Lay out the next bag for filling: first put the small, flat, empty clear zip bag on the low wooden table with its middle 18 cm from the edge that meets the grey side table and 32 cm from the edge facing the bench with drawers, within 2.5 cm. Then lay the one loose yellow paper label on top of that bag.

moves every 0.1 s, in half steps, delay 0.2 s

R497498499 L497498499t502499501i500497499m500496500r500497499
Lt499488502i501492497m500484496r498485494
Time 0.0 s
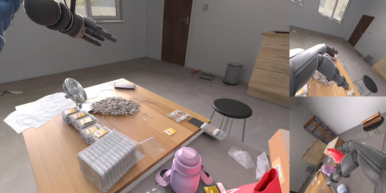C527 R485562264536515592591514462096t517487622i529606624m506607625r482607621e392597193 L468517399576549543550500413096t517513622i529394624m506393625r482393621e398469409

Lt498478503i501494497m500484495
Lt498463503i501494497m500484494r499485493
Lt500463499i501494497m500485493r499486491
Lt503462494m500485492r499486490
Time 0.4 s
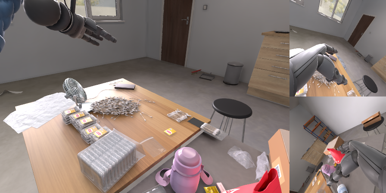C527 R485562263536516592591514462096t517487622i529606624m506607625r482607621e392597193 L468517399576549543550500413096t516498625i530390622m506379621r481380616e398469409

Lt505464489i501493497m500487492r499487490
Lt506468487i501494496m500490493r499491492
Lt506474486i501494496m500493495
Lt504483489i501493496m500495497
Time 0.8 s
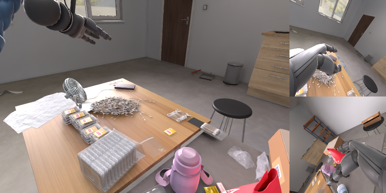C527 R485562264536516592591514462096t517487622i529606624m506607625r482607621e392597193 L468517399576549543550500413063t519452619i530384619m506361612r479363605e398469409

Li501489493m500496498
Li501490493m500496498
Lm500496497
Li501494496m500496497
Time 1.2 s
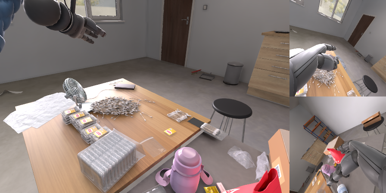C527 R485562263536516592591514462096t517487622i529606624m506607625r482607621e392597193 L468517399576549543550500413050t524431606i531374613m506354608r479360601e398469409

Li501494495m500496496
L497496499
L496494500i501495494
Li501494494
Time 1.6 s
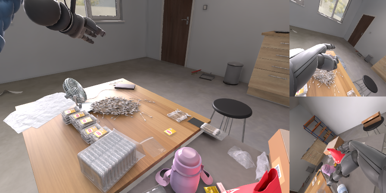C527 R485562263536516592591514462096t517487622i529606624m506607625r482607621e392597193 L468517399576549543550500413055t524430606i532368608m506349603r479360601e398469409

L497496499i501493492
Li501493493
hold
L502502495498502501500
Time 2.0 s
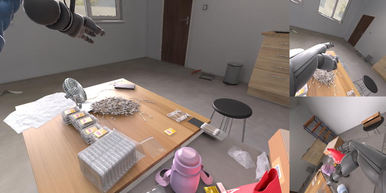C527 R485562263536516592591514462096t517487622i529606624m506607625r482607621e392597193 L467517399576549543550500413059t524430606i533360600m506348602r479360601e398469409

L522528478493508508500
L544552462487514513500
L554564455483518515500
L554564455481518516500
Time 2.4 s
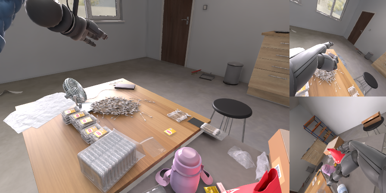C527 R485562263536516592591514462096t517487622i529606624m506607625r482607621e392597193 L473523394575555536545498411061t524430606i533358597m506348602r479360601e404469407

L554562455482518518500
L554562455482518518500
L554564455481518516500e560528490
L554564455481520516500e563546500
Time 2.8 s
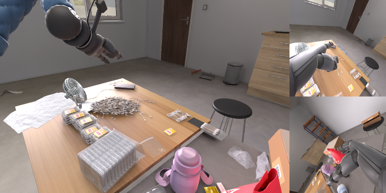C527 R485562263536516592591514462096t517487622i529606624m506607625r482607621e392597193 L485539384570569518534490406061t524430606i533358597m506348602r479360601e417472404

L554564455481520516500e560546499
L555562457483518515500e556536488
L554564455481520516500e554546491
L553566458482520518500e552556496
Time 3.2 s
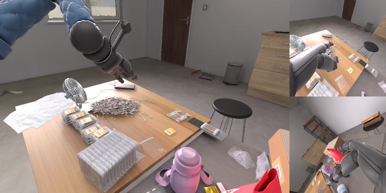C527 R485562264536516592591514462096t517487622i529606624m506607625r482607621e392597193 L498554373562578499522481404061t524430606i533358597m506348602r479360601e430480403

L549564464482518518500
L545562464481518516500
L541560466486514512500e540544487
L537562471490510507500e544556485
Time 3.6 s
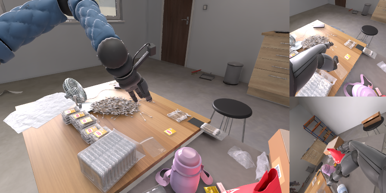C527 R485562263536516592591514462096t517487622i529606624m506607625r482607621e392597193 L509570364549585480513470405061t524430606i533358597m506348602r479360601e440490400

L532566475490510507500e539552485
L530566476489512510500e533546481
L529566477489512510500e534542474
L523560479490510507500e530542476
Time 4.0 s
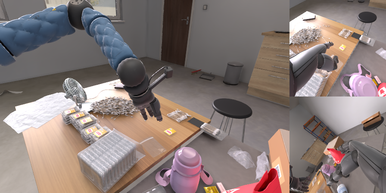C527 R485562263536516592591514462096t517487622i529606624m506607625r482607621e392597193 L516585358541586469507463407061t524430606i533358597m506348602r479360601e448501397

L513536489
L503508496
L497494499500500500500
hold
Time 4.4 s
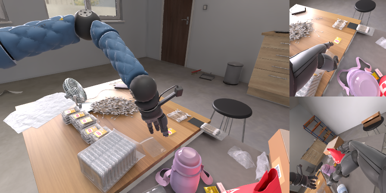C527 R485562263536516592591514462096t517487622i529606624m506607625r482607621e392598193 L520594355536586464504459409061t524430606i533358597m506348602r479360601e452507394

R500498500
L498502501
L498520501
L499538498
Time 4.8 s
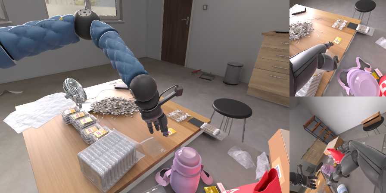C527 R485562263536516592591514462096t517487622i529606624m506607625r482607621e392597193 L520594354536586463504459409061t524430606i533358597m506348602r479360601e452507394

L499538498
L497530499
L497520499
L498516501
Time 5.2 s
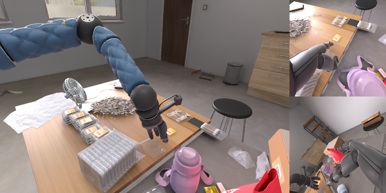C527 R485562263536516592591514462096t517487622i529606624m506607625r482607621e392597193 L520602354536586463505459409061t524430606i533358597m506348602r479360601e454510392

L498512501
L497510499
L497504499
hold
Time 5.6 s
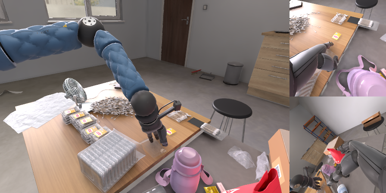C527 R485562264536516592591514462096t517487622i529606624m506607625r482607621e392597193 L520606354536586463505459409061t524430606i533358597m506348602r479360601e455512392

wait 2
L497500499
L497504499
hold
L498502501
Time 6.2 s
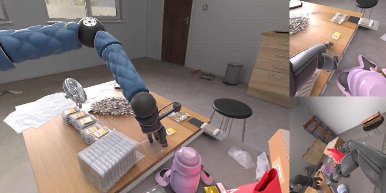C527 R485562263536515592591514462096t517487622i529606624m506607625r482607621e392597193 L520606354536586464504460409061t524430606i533358597m506348602r479359601e455512391

hold
hold
L493500513
L486498525
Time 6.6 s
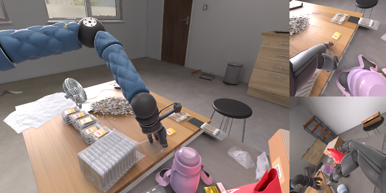C527 R485562263536515592591514462096t517487622i529606624m506607625r482607621e392597193 L520606354536586465505460408061t524430606i533358597m506348602r479359601e456513391

L480498537497502499500e479506538
L475500544497504499500
L469500549497508499500
L466500553497510499500
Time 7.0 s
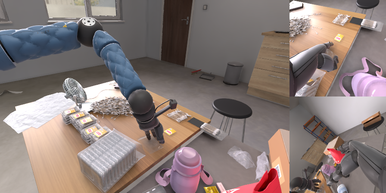C527 R485562263536515592591514462096t517487622i529606624m506607625r482607621e392598193 L516606361535586464503460408061t524430606i533358597m506348602r479360601e451512398

L462500555497512499500
L461500555497516499500
L461500551499518498500
L462500546499518498500
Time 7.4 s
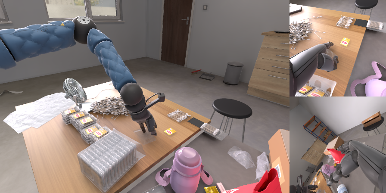C527 R485562263536515592591514462096t517487622i529606624m506607625r482607621e392598193 L509606373531586460494460409061t524430606i533358597m506348602r479360601e442512409

L469500536497516499500
L475498526497512499500
L485494514498508501500
L494486505
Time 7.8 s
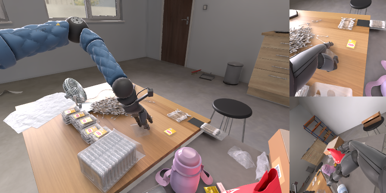C527 R485562264536516592591514462096t517487622i529606624m506607625r482607621e392598193 L502606381527586457483460410061t524430606i533358597m506348602r479360601e432512417

L501470502
L504456503
L516450505e496490500
L527452509e503492496
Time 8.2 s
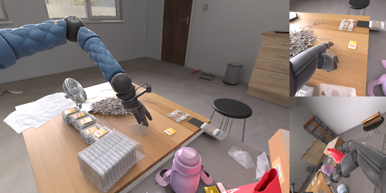C527 R485562264536516592591514462096t517487622i529606624m506607625r482607621e392598193 L502602382526586456482460410061t524430606i533358597m506348602r479360601e430512418

L520470508
L505488502
hold
hold
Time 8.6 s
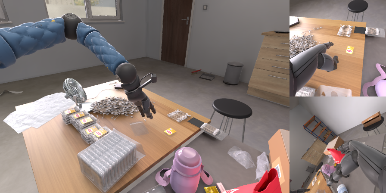C527 R485562264536516592591514462096t517487622i529606624m506607625r482607621e392598193 L506595383526586456482459410061t524430606i533358597m506348602r479360601e429509419

Lt502512509i499505506m500508508r501507506
Lt500532518i499506507m500513512r501513511
Lt502531515m500513511r501513510
Lt502532510i499512510m500514510r501514509
Lt501535505i499513510m500515509r501514508
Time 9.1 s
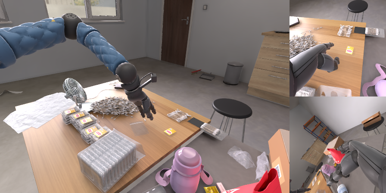C527 R485562264536516592591514462096t517487622i529606624m506607625r482607621e392597193 L506595383526586456482459410071t525448618i533362603m506357611r480368609e429509419

Lt499536503i498513510m500515509r501515507
Lt498533500i498514508m500516507r502515506
Li498514507m500516506r502515505
Li498515507m500516505r501516504
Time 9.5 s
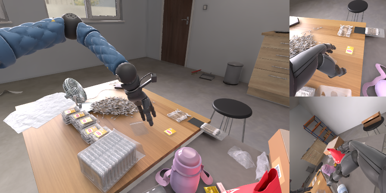C527 R485562264536516592591514462096t517487622i529606624m506607625r482607621e392597193 L506595383526586456482459410096t525489626i531376614m506375622r481386618e429509419

Lt500504499i498515505m500517504r501516503
Li498515505m500517503r501516502
Li498516504m500517502r501516501
L500496500502502499500i499515503m500517501r501516500
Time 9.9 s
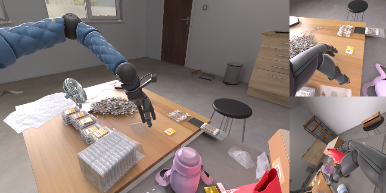C527 R485562264536516592591514462096t517487622i529606624m506607625r482607621e392597193 L506595383526586456482459410091t524503624i529395622m506395628r483405623e429509419

L513496507509512500500i499515502m500517500r501516499
L527494513516524501500i499515501m500516499r501515498
L533494513520528504500i499513500m500516497r501515497
L533496513520528504500i499513500m500516497r501515496
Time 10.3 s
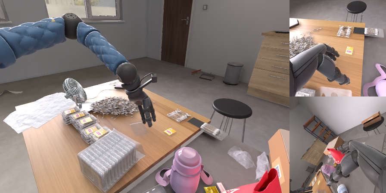C527 R485562264536516592591514462096t517487622i529606624m506607625r482607621e392597193 L508595384523588458476463410072t524504624i527414626m506417630r485425623e431508417

L534496514520530504500i499512500m500515496r501514495
L532496515521530503500i499511499m500515494r501514494
L531496513521530501500i499512499m500515494r501513493
L531500513519528502500m500514493r501513493
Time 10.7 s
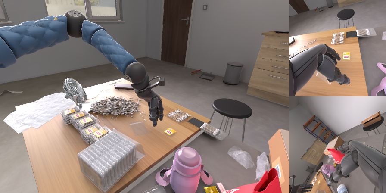C527 R485562264536516592591514462096t517487622i529606624m506607625r482607621e392598193 L515595388513593467460474412057t524504624i526428626m506434627r486441619e435507413

L531506513519528502500m500513492r501512492
L533512513521530501500i500502499m500513491r501511491
L533520513521530501500m500512490r501511491
L533526513519528502500m500510490r501510490
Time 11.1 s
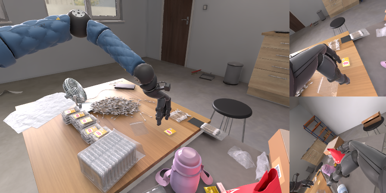C527 R485562264536516592591514462096t517487622i529606624m506607625r482607621e392597193 L523596392504598481439487422041t524504624i525439625m506453617r488459609e442507407

L532530515520528504500m500507492r500507492
L529530513519526502500m500504493r500503494
L516518505512516501500m500502494r500501495
L504502503504506500500m500501495r500501495
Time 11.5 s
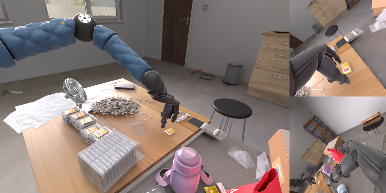C527 R485562264536516592591514462096t517487622i529606624m506607625r482607621e392598193 L531603396499600496423496437035t524504624i525440624m506465605r489470598e449511401

Lm500501495r500501495
Lm500500495r500500495
L497500499m500500495r500500496
L498512501499498498500m500500495r500500496e505518497
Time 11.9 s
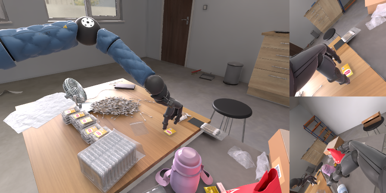C527 R485562264536516592591514462096t517487622i529606624m506607625r482607621e392597193 L532605396498600499420498441034t524504624i525440624m506467598r488471592e449512400

L498522501m500500495r500500496e509526496
L498524501m500500495r500499496
L499516498m500499495r500499496
L497512499m500499496r500499496
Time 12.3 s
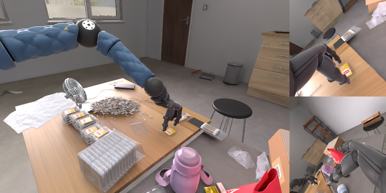C527 R485562264536516592591514462096t517487622i529606624m506607625r482607621e392598193 L532609397499600499420498440034t524504624i525440624m506467592r488471586e450515400

L498508501r500499496
L498508501r500499496
L497508499r500499496
hold
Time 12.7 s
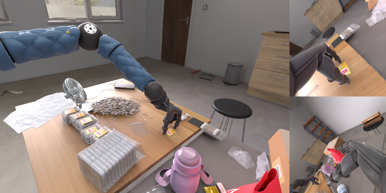C527 R485562264536516592591514462096t517487622i529606624m506607625r482607621e392597193 L532612397499600499420498440035t524504624i525440624m506466587r488470581e451517399

hold
Li500498501
hold
Lt500491500i500497502
Lt499475500i500496502
Lt498470501
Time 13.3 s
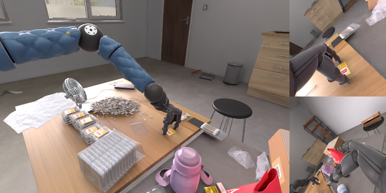C527 R485562264536516592591514462096t517487622i529606624m506607625r482607621e392597193 L532613397499600499420499440033t524503624i525441625m506466587r488469578e451517399

Lt498472500i500495501
Lt500476498i501494500
Lt502476496i501493500
Li501493500
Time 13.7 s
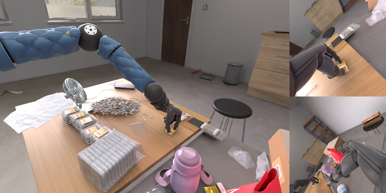C527 R485562263536516592591514462096t517487622i529606624m506607625r482607621e392597193 L532613397499600499420499440001t522470624i525439625m506466587r488469578e451517399

Li500495500
Li500498501
Li500501501
Li499506500
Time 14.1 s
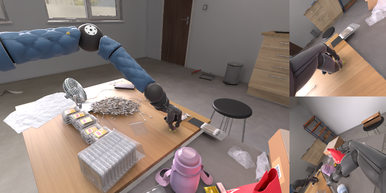C527 R485562263536516592591514462096t517487622i529606624m506607625r482607621e392598193 L532613397499600499420499440000t524454621i525437624m506466587r488469578e451517399

Li499507500
Li499507500
Li499508499
L495494498i499508497
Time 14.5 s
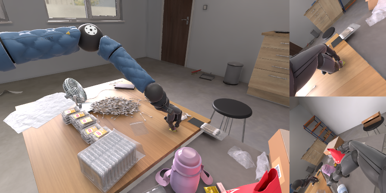C527 R485562264536516592591514462096t517487622i529606624m506607625r482607621e392597193 L533612397500600499420499440000t524455621i525440626m506466587r488469578e451517399

L495486498i500502498
L496476500i500498499
L493470499i500500499
L482468500i500501499
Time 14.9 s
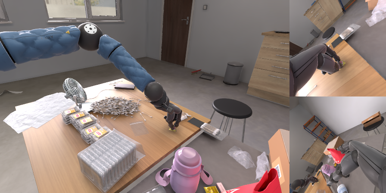C527 R485562264536516592591514462096t517487622i529606624m506607625r482607621e392598193 L532610397499600499420498440000t524455621i525439625m506466587r488469578e450516400

L469468500
L452472502i500501500
L442480504
L461488502e479496521
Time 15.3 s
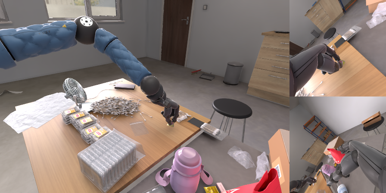C527 R485562264536515592591514462096t517487622i529606624m506607625r482607621e392598193 L528605397499600499420499440000t524454621i525438625m506466587r488469578e447511403

Le495506507
L496498497
L497498499
hold
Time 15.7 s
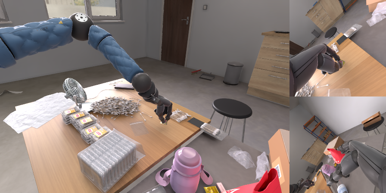C527 R485562264536516592591514462096t517487622i529606624m506607625r482607621e392597193 L521603397499600499420498440000t524454621i525438625m506466587r488469578e441509408

L485496501
L450496503
L420496506
L410496507
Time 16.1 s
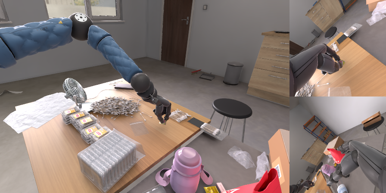C527 R485562264536516592591514462096t517487622i529606624m506607625r482607621e392597193 L519603397499600499420499440000t524454621i525438625m506466587r488469578e441509409

L411500506
L416504506
L430512504
L459524503
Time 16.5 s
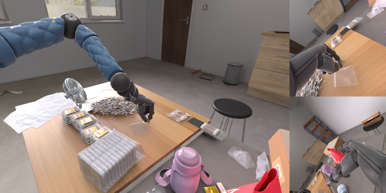C527 R485562264536516592591514462096t517487622i529606624m506607625r482607621e392597193 L497604399499600499420499440000t524454621i525438625m506466587r488469578e424510422

L485528501
L496522500
L499514498
L499510498
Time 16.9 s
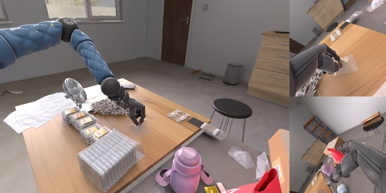C527 R485562264536516592591514462096t517487622i529606624m506607625r482607621e392597193 L492609399499600499420498440000t524454621i525438625m506466587r488469578e422513423

L499508498
hold
hold
hold
